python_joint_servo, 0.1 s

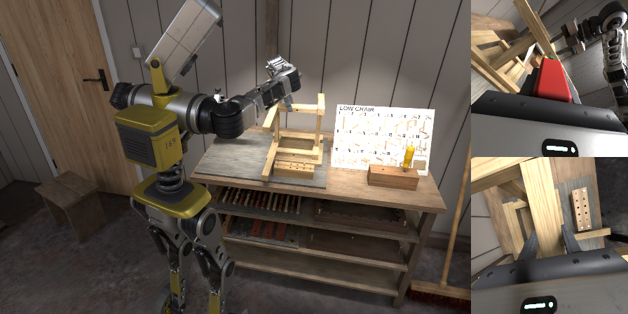R joints 99 16 -104 54 -96 93 112, 604 -203 1053, 11 -35 -93, -96 -26 -1, 44. L joints 46 35 -54 81 -37 40 -43, 542 31 1043, 27 -96 -1, -67 -20 71, 42. Torso joints 471. Base. Camera -650 -687 1620, 71 46 -53, 51 -86 -4
right.servo_j([1.727, 0.283, -1.822, 0.950, -1.682, 1.617, 1.950])
right.gripper.move(0.044)
left.servo_j([0.795, 0.616, -0.942, 1.421, -0.648, 0.694, -0.754])
left.gripper.move(0.042)
torso.move(0.471)
base.move(0.000, 0.000, 0.000)

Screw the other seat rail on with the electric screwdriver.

right.servo_j([1.725, 0.271, -1.810, 0.953, -1.657, 1.622, 1.938])
right.gripper.move(0.034)
left.servo_j([0.805, 0.591, -0.953, 1.418, -0.660, 0.678, -0.756])
left.gripper.move(0.032)
